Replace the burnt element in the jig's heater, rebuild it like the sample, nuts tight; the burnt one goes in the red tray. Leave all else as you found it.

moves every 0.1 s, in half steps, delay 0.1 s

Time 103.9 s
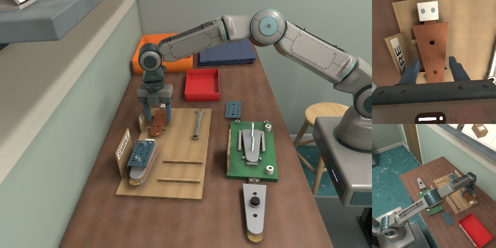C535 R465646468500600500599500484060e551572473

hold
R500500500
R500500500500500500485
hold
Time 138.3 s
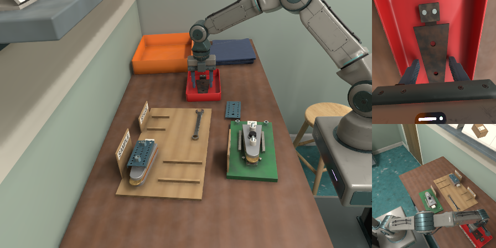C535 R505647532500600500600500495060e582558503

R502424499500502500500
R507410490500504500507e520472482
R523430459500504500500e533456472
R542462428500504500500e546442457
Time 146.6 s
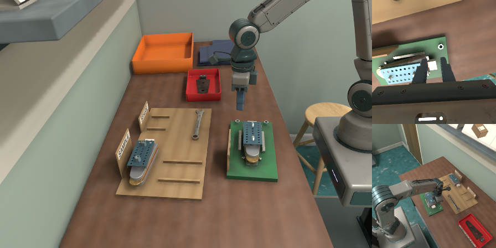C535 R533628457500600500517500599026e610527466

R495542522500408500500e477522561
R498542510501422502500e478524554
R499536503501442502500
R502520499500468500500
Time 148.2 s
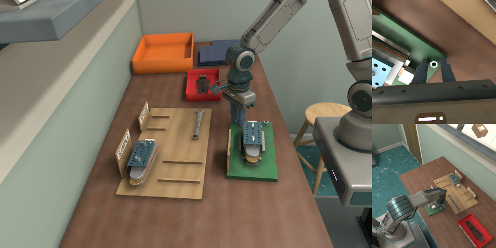C535 R532647461500600499449501586026e599536483

R500500500500500500482
hold
hold
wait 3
R501472502
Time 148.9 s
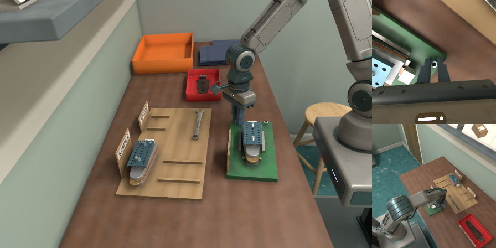C535 R532647461500600499449501586013e599536483

R501442502500492500500
R502422499501460502500e541486499
R499422498500424500500
R504426494502402499500
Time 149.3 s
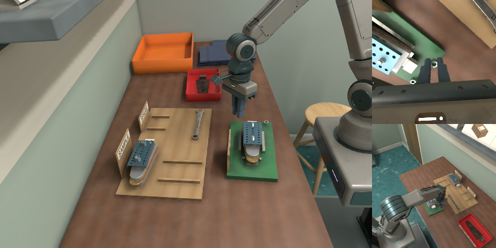C535 R532637461500600500439500579013e605533482

R507436481502396499500
R515458460500396500500e511516539
R524480441500398500500e496524544
R529494428500398500500e481526541
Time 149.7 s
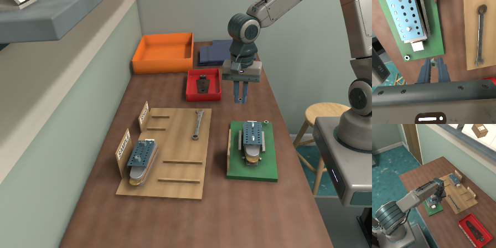C535 R534624456500600500402500517013e610534488

R529500423500400500500e470526536
R523508439500414500500
R517510459500434500500
R508506479499464498500
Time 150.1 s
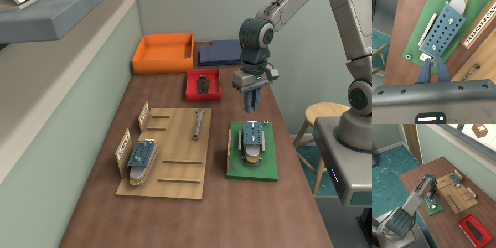C535 R539624442500600501414500449013e605540495

R501502493497488499500
hold
hold
R500522500
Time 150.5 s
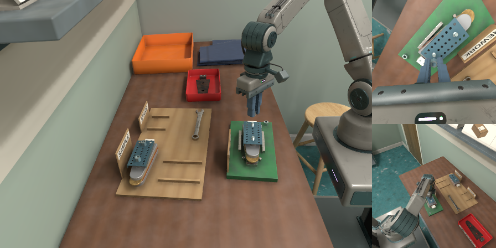C535 R540625439500600499424500435013e602542498

R500540500
R500536500
R500522500
R503516501
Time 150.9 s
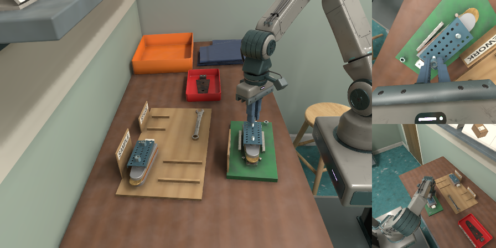C535 R540631439500600499424500435013e600543498

R500512500
R500508500
R501502502502500499500
hold
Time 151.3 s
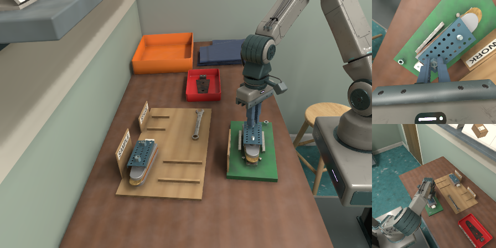C535 R540633439500600499424500435013e599543497

hold
R501502502500546500500
R501502502500592500500
R501502502502612499500
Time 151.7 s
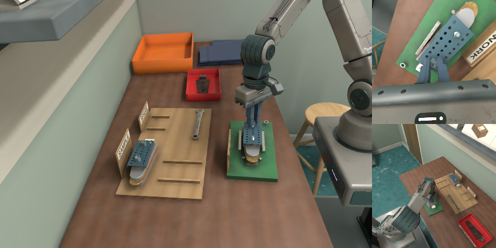C535 R540633439500600499407500463013e602539492

R501502502502614499500
R501502502502616499500
R501502502500616500500
R501502502499616498500e519474430
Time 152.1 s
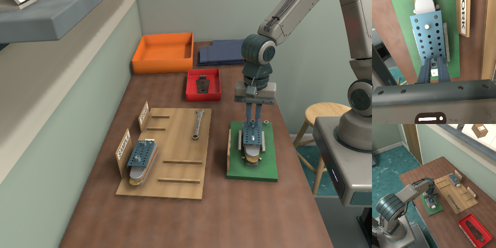C535 R540633439500600500406500534013e606532479

R501502502499614498500
R501502502499614498500
R501502502499616498500
R501502502499616498500e505494467
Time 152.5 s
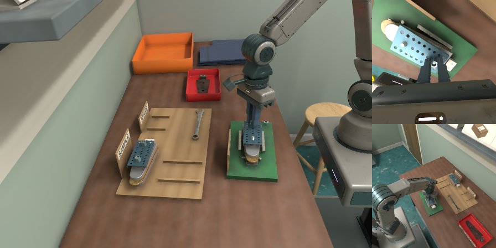C535 R540633439500600500462500593013e610527465

R503502501499614498500
R503502501499614498500
R503502501499616498500
R503502501499616498500
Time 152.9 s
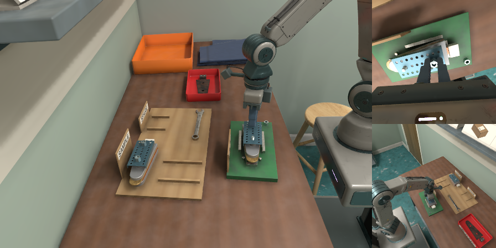C535 R540633439499600500544500590013e611526458

R501502502499614498500
R501502502497614499500
R501502502497612499500e499500498
R501502502497604499500
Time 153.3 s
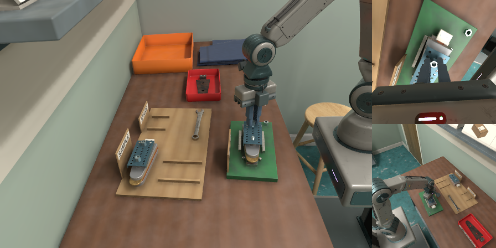C535 R540633439500600500598500518013e612525455

R501502502500588500510
R501502502500552500508
R500500500500512500500
R499500498500456500500
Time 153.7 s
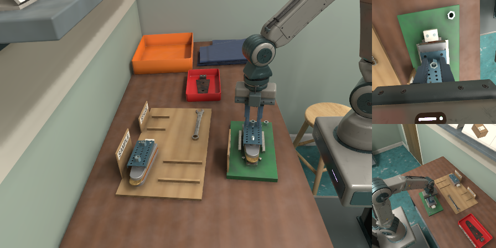C535 R540634440500600500598500478021e611525454

R499500498500412500500
R500500500500390500500
R501500502500386500500e498502516
R500500500500386500500
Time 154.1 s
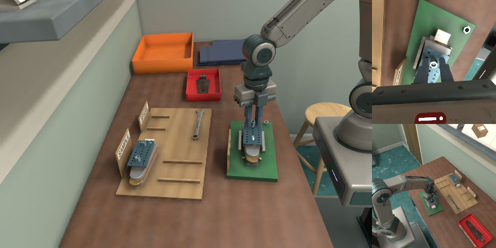C535 R541634439500600500587500549021e611525456

R500500500500388500500
R499500498500386500500
R500500500500386500500e496502521
R501500502500386500500
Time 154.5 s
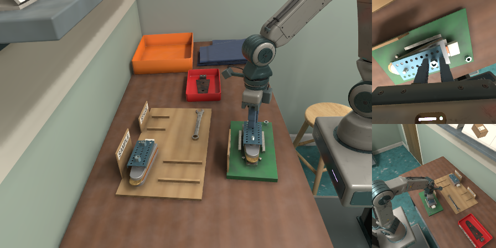C535 R540634439500600500532500595021e611526458

R501500502501386502500e495506528
R500500500501386502500
R500500500500388500500
R500500500502388499500e487514554
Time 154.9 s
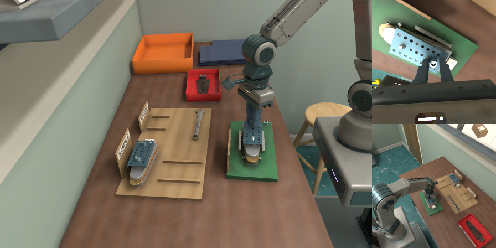C535 R541634439500600500442500581021e610527466

R500500500500386500500
R500500500500386500500
R500500500501388502500e478532573
R500500500501388502500
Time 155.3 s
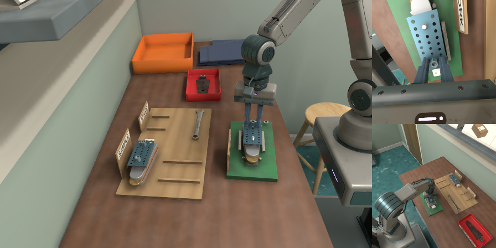C535 R540634439500600500402500521021e607531477

R500500500500388500500
R500500500500388500500
R500500500500388500500
R501500502500386500500
